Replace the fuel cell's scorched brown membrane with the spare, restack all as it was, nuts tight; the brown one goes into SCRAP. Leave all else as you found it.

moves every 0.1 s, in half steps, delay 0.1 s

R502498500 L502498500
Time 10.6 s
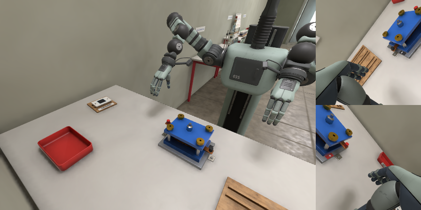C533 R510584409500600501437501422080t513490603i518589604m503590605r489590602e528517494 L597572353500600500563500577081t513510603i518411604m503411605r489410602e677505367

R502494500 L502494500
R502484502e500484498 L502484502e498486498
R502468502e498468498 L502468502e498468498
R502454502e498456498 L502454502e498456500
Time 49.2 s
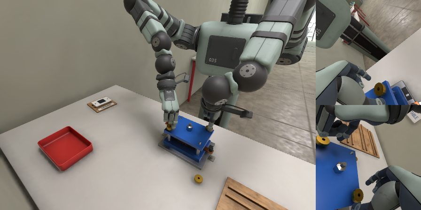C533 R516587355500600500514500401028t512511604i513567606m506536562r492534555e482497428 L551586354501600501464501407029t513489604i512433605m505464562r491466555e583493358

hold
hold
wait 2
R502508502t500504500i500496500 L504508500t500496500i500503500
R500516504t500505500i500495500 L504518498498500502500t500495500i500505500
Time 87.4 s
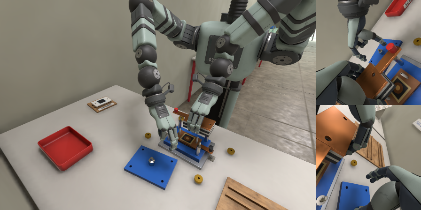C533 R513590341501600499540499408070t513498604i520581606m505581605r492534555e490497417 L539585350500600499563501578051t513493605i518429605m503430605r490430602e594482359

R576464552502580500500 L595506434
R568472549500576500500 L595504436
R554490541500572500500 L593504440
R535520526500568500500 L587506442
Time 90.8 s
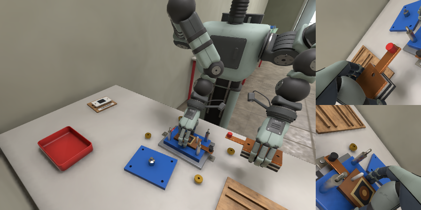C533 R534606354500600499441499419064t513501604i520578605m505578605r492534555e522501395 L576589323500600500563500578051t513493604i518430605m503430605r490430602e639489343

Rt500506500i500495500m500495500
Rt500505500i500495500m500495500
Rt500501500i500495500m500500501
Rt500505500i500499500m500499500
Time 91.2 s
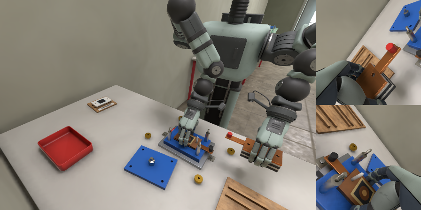C533 R534606354500600499441499419053t513506604i520572605m505572605r492534555e522501395 L576589323500600499563500578051t513493604i518430605m503430605r490430602e639489343

Rt500510500i500498500m500497500r500500498
Rt501514499i499496500m500494499
Ri499495500r500500497
R500492502i499493500m500493499
R500478502i500493500r500500498
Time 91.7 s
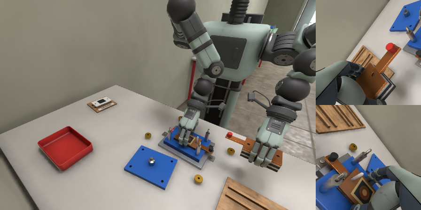C533 R534606354500600499441499419051t513508604i520573605m505572605r492534553e522501395 L576589324500600499563500578051t513493604i518430605m503430605r490430602e639489343

R500464504r500500498
R500456506
R500448504m500494499r500500498 Lt501476496i499513499m501508499r499504500
R498444504
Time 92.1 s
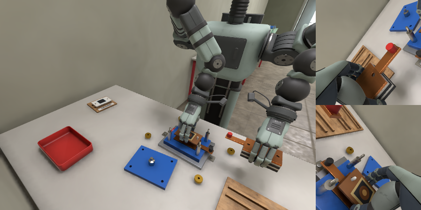C533 R534599354500600499441499419051t513508604i520572605m505572605r492534551e521496398 L576589323500600500563500578051t513493604i518430605m503430605r490430602e639489343

R486446501500502500500t500512499r500501498
R464452500
R438468499500504500500
R412490498r500501499
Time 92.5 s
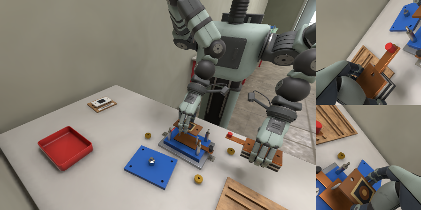C533 R531588354500600499440499420051t513508604i520572605m505572605r492535549e518488404 L576589323500600500563500578051t513493605i517429605m504430605r489430602e639489343

R394506495500504500500
R388514495500504500500e421524530
R390514495
R390514497500504500500
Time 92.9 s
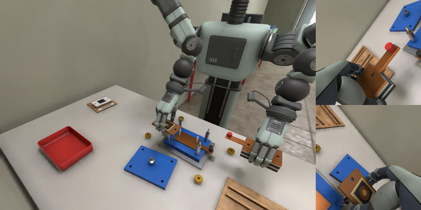C533 R510589353500600499438499422051t513508604i520572605m505572605r492536548e503489411 L576589323500600500563500578051t513493605i517429605m504430605r489430602e639489343

R390512495498504500500
R390512495498504500500
R390512495
R390514495500504500500
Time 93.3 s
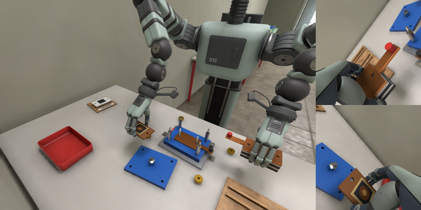C533 R486592351500600499436499423051t513508604i520572605m505572605r492536548e490494419 L576589324500600499563500578051t513493605i517429605m504430605r489430602e639489343

R390512495
R392512495498504502500
R392512495498504502500 Lt499476496r501504500
R392514495500504500500
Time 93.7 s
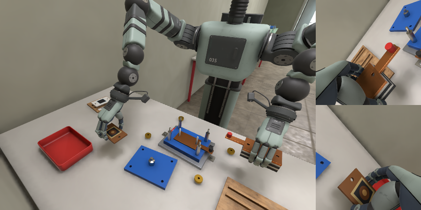C533 R462596350500600499434499425051t513508604i520572605m505572605r492536548e483501423 L576589324500600499563500578051t513493605i517429605m504430605r489430602e639489343

R390512495500504500500
R392512495498504500500
R394512493498504500500
R398512493
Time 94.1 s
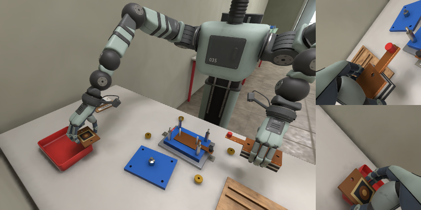C533 R439599349500600499431499427051t513508604i520572605m505572605r492536548e480510422 L576589324500600499563500578051t513493604i517429605m504430605r489430602e639489343

R418508496500502502500
R444504499
R470500499498502502500
R490498502
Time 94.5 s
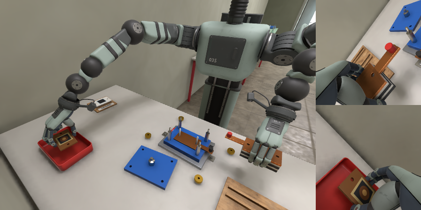C533 R421602348500600500430500428051t513508604i520572605m505572605r492536548e479523417 L575589324500600499563500578051t513492604i517429605m504430605r489430602e639489343

hold
hold
hold
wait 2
R502496504
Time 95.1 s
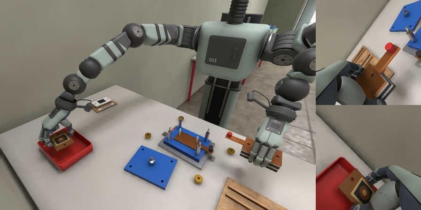C533 R419602348499600499430499429051t513508604i520572605m505572605r492536548e480525416 L575589324500600499563500578051t513492604i517429605m504430605r489430602e639489343

hold
Rt502512500r500501499
R502498504
hold
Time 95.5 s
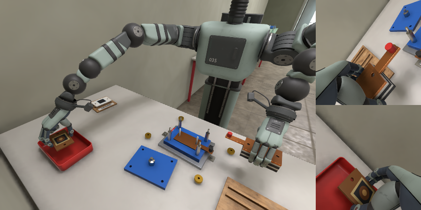C533 R419602348499600499430499429051t513508605i520572605m505572605r492536547e480525416 L576589324500600499563500578051t513492604i517429605m504430605r489430602e639489343

R502500504
R504508506t500513499
R506520508
R508532506
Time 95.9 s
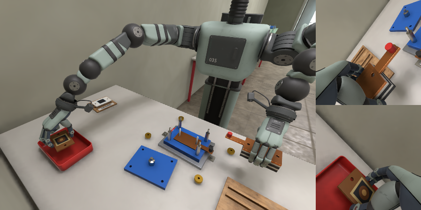C533 R419603348499600499430499429051t514508605i520572605m505572605r492537547e479525417 L576589324500600499563500578051t513493604i517429605m504430605r489430602e639489343

R506540504
R504534504
R502522504
hold
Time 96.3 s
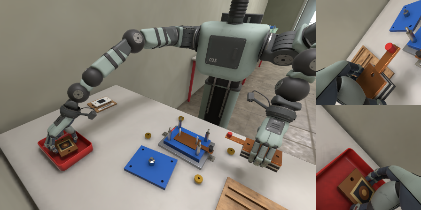C533 R420611349499600499430499429051t514508605i520572605m505572605r492537547e480530416 L575589324500600499563500578051t513492604i517429605m504430605r489430602e639489343

hold
hold
R502498502500502500500
Rt499510499i500495500m500496500
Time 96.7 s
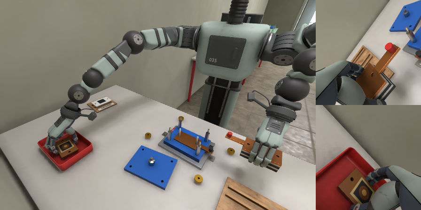C533 R420612349499600499430499429051t514508605i520572605m505572605r492537547e480532416 L576589324500600499563500578051t513492604i517429605m504430605r489430602e639489343

Rt500503500i500498500m500499500
R504498504t500499500i500501500m500501500
hold
R502494504t500499500i500501500m500501500
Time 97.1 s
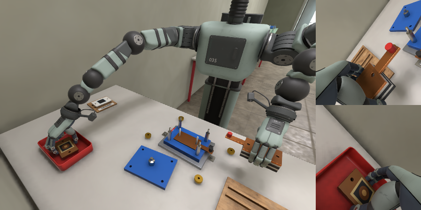C533 R420612349500600499429499429054t513506605i520573605m505573605r492537547e480532416 L576589324500600499563500578051t513492604i517429605m504430605r489430602e639489343

R502482504i500501500m500501500
R502470504t500497500i500503500m500503500
R502456504500496502500t500495500i500505500m500505500r500499502
R502448508500490502500t500495500r500499504
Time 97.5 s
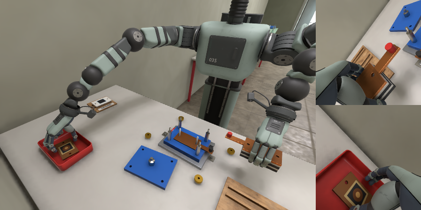C533 R420608349499600499430499429058t513504605i520575605m505575605r492537547e479529416 L575589324500600499563500578051t513492604i517429605m504430605r489430602e639489343

R503444524500472500500r500499504
R506448544500454500500r500499505
R508468576500444500500r500499504e462464582
R511490601500442500500r500499504
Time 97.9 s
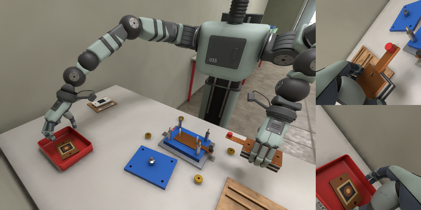C533 R420597355499600499449498414065t513500605i520578605m505579605r492535552e476519424 L576589323500600500563500578051t512492604i517429605m504430605r489430602e639489343

R513502613500440500500
R513504613500440500500
R513506613500440500500
R513506615500440500500
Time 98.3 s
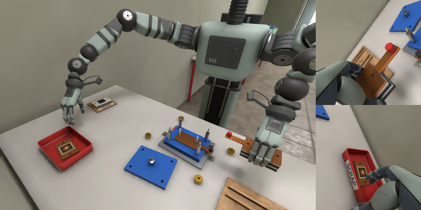C533 R423598378500600498490498401065t513500605i520578605m505579605r492534555e469514444 L575588324500600499563500578051t512492604i517429605m504430605r490430602e639489343

R515506615502440500500
R513504613502442500500
R513504613500442500500
R513506613500442500500
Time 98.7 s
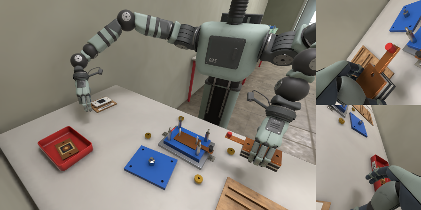C533 R426599401500600498533498406065t513500605i520578605m505579605r492534555e467515456 L575589324500600499563500578051t512492604i517429605m504430605r490430602e639489343

R513506609502442500500
R513504599502446500500
R513502573502460500500 L502496500
R508500546500476500500
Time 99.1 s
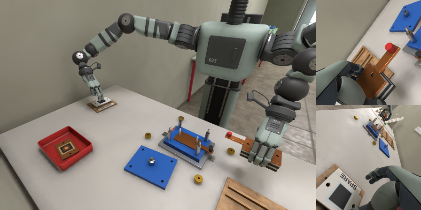C533 R428601423501600498568498427065t513500605i520578605m505579605r492534555e466518463 L575589324500600499563500578051t512492604i517429605m504430605r490430602e639489343

R505498522500488500500
hold
hold
hold
hold
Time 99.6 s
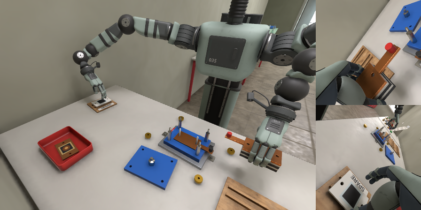C533 R428601427501600499574498432065t513500605i520578605m505579605r492534555e466520464 L575589324500600499563500578051t512492604i517429605m504429605r490430602e639489343

hold
R506496498
Lt501476496i501513498m499509498
hold
hold
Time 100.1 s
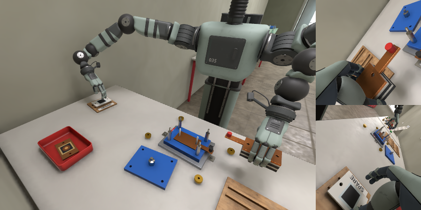C533 R429601427501600499573498432065t513500605i520578605m505579605r492534555e466519464 L575589324500600499563500578051t513493604i518430605m503430605r490430602e639489343

R504510502500502500500
R504522504
R504534504
R504540502
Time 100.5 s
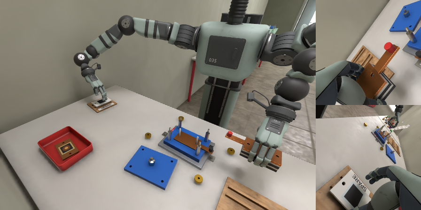C533 R429604427501600499573498431065t513500605i520578605m505579605r492534555e466521464 L575588324500600499563500578051t513493604i518430605m503430605r490430602e639489343

R504534502
R504522500
R504508500
hold
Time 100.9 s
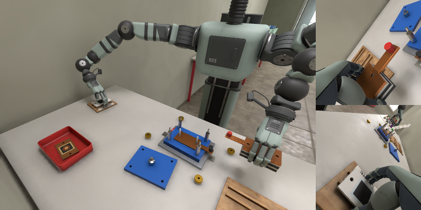C533 R429611427502600499573498431065t513500605i520578605m505579605r492534555e465526463 L575589324501600499563500578051t513493604i518430605m503430605r490430602e639489343

hold
Ri500499500m500498500
Rt500504500i500495500m500495500
hold
Ri500495500m500495500
Rt499503500i500495500m500495500
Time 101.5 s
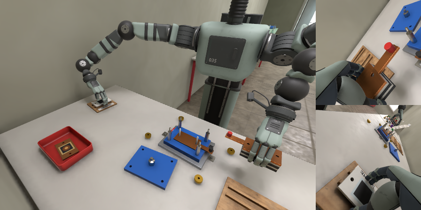C533 R429611427501600499573498431059t513503605i520575605m505575605r492534555e465526463 L575589324500600499563500578051t513493604i518430605m503430605r490430602e639489343

Rt499503500i500495500m500495500
Rt500503500i500495500m500495500
Rt500501500i500499500m500499500
Rt501506500i499498500m500498500r500500499
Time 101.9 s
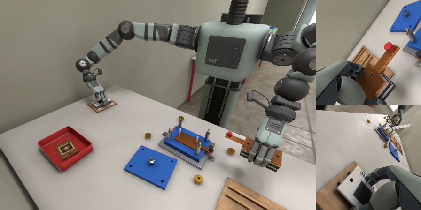C533 R429611427501600499573498431053t512504605i520570605m505570605r492534555e465526463 L575589324500600499563500578051t513493604i518430605m503430605r490430602e639489343

Rt501511500i499497500m500497499r500500497
Rt501512500i499496500m500495499
Rt500512500i500494500m500494499
Rr500500498e500490504
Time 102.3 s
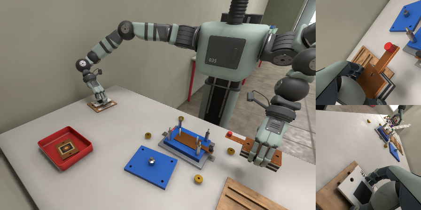C533 R429611427501600499573498431052t513506605i520570605m505570605r492534553e465526463 L575589324500600499563500578051t513493604i518430605m503430605r490430602e639489343

Rr500500498 Lt499476496i499513499m501508498
Rr500500498
R502488502
R502474500502502502500r500500498
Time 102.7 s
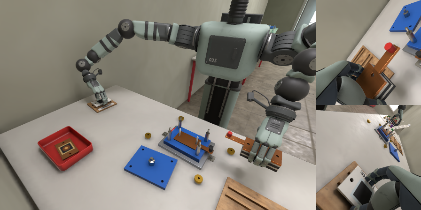C533 R429611427501600499573498431052t513505605i520570606m505570605r492534550e465525464 L575589324500600499563500578051t513493604i517430605m503430605r490430602e639489343

R510454494502510502500
R525438487500520500500
R549444472500528500500r500501498e521424531
R574462455500532500500e525428531
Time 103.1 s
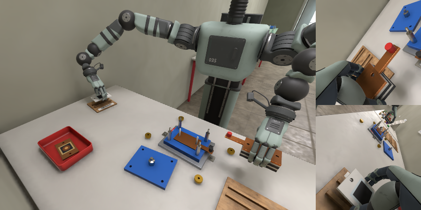C533 R432601425501600499565499424052t513505605i520570606m505570605r492534549e467515466 L575589324501600499563500578051t513493604i517430605m503430605r490430602e639489343

R589476444500532500500e525440523
R593482440500534500500e521452515
R595486438500534500500
R595486436498532500500
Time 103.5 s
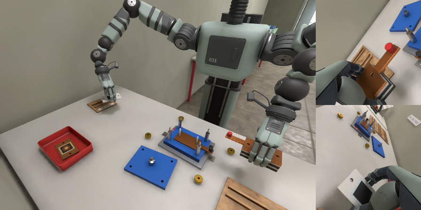C533 R450597413500600500545500411052t513505605i520570606m505570605r492535547e472502471 L575589324500600499563500578051t513493604i517430605m503430605r490430602e639489343

R595486438498532500500
R595484438498532500500
R595484438498532498500
R593486436500532498500
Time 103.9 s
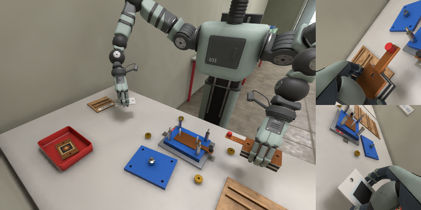C533 R470594399500600499523499403052t513505605i520570606m505570605r492535547e476495471 L575589324500600499563500578051t513493604i517430605m503430605r490430602e639489343

R593486436500532500500
R593486438500532500500
R593486438500532500500
R595486438498534500500
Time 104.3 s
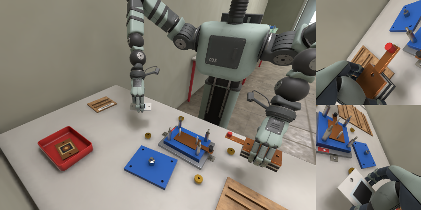C533 R489591385500600500499500400052t513505605i520570606m505570605r492535547e478489458 L575589324501600499563500578051t512493604i517430605m503430605r490430602e639489343

R595486438498534500500
R595486438498532500500e598464372
R593486438500532500500e620470379
R593486438500534498500
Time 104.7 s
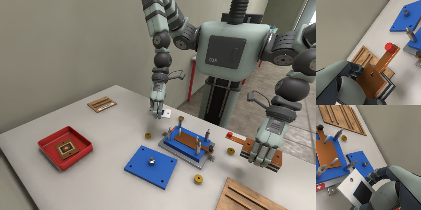C533 R509589371499600499476499403051t513505605i520570606m505570605r492535547e494481432 L575589323500600499563500578051t512493604i517430605m503430605r490430602e639489343

R593486438498534500500
R591490442498534500500e619506431
R576506451498534500500e589526440
R556528465498532498500e555548438
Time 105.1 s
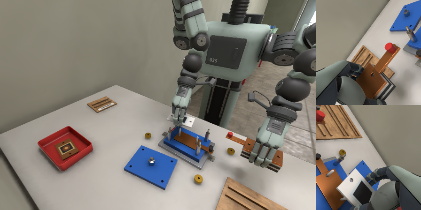C533 R528586358499600499454499411051t513505605i520570606m505570605r492535547e522478413 L576589323500600499563500578051t512493604i517430605m503430605r490430602e639489343

R531538481498524498500e518554447
R512536495500514500500e492550460
R502524502500506500500e487534477
hold
